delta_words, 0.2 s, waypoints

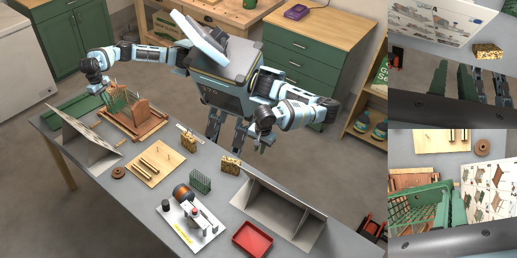R -464 1089 1259, 22 97 -14, -53 -1 -85, 2. L 257 1124 958, 0 100 1, -79 0 61, 17. Base. Camera 1440, -2 72 70, 100 3 0

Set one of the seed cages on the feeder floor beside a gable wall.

R right 0 tipaway 0 close 2 L right 0 tipaway 0 B454437463
